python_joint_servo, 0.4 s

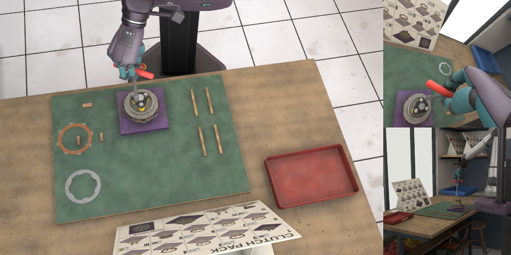R joints 73 11 62 116 -34 27 35, 488 -118 1080, -2 1 -100, 92 -39 -2, 0, tips 16 40 123, 23 55 124, 6 55 123, -10 43 56, -22 42 51. Torso joints 707. Base. Camera 1056 -9 1949, -42 4 -90, 0 100 4
arm.servo_j([1.272, 0.190, 1.091, 2.019, -0.597, 0.472, 0.613])
arm.gripper.move(0.000)
arm.move_thumb(0.016, 0.040, 0.123)
arm.move_index(0.023, 0.055, 0.124)
arm.move_middle(0.006, 0.055, 0.123)
arm.move_ring(-0.010, 0.043, 0.056)
arm.move_little(-0.022, 0.042, 0.051)
torso.move(0.707)
base.move(0.000, 0.000, 0.000)

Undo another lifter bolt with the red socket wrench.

arm.servo_j([0.836, 0.240, 0.846, 1.945, -0.968, 0.813, 1.451])
arm.move_thumb(0.016, 0.051, 0.119)
arm.move_index(0.022, 0.048, 0.122)
arm.move_middle(0.006, 0.049, 0.121)
arm.move_ring(-0.010, 0.042, 0.056)
arm.move_little(-0.021, 0.041, 0.051)
